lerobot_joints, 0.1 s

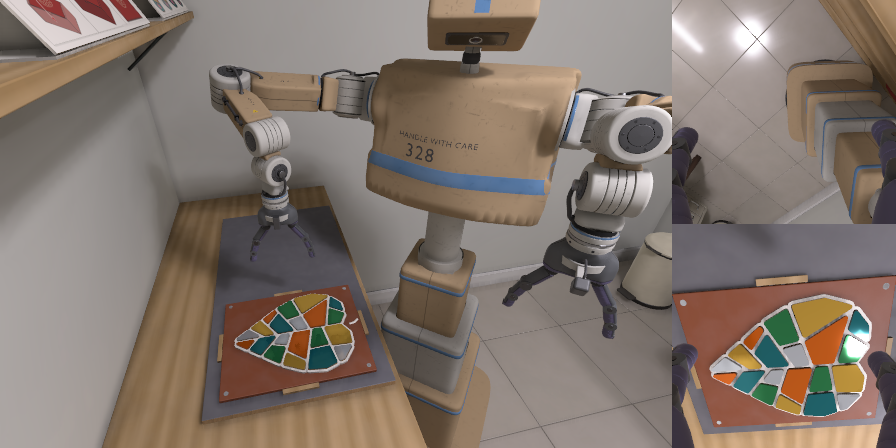R joints 106 52 -117 124 -72 0 37, 312 -325 194, 0 0 -100, -56 83 0, 126, tips 0 -74 146, 0 72 147. L joints 118 40 -110 125 -77 17 -97, 324 261 284, 0 0 -100, 0 -100 0, 126, tips 0 75 146, 0 -74 147. Torso joints 624. Base. Camera 868 157 753, -72 -42 -55, -49 87 -3
{"right_j1.pos": 106.3, "right_j2.pos": 51.6, "right_j3.pos": -117.3, "right_j4.pos": 124.3, "right_j5.pos": -72.4, "right_j6.pos": -0.1, "right_j7.pos": 36.6, "right_grip.pos": 100, "right_thumb_x.pos": 0.0, "right_thumb_y.pos": -73.6, "right_thumb_z.pos": 146.0, "right_index_x.pos": 0.0, "right_index_y.pos": 72.5, "right_index_z.pos": 146.6, "left_j1.pos": 118.5, "left_j2.pos": 39.8, "left_j3.pos": -109.8, "left_j4.pos": 124.9, "left_j5.pos": -76.7, "left_j6.pos": 16.9, "left_j7.pos": -96.5, "left_grip.pos": 100, "left_thumb_x.pos": 0.0, "left_thumb_y.pos": 74.6, "left_thumb_z.pos": 146.0, "left_index_x.pos": 0.0, "left_index_y.pos": -74.0, "left_index_z.pos": 146.6, "t1.pos": 624.4, "forward.pos": 0.0, "left.pos": 0.0, "turn_left.pos": 0.0}

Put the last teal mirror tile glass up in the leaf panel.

{"done": true}
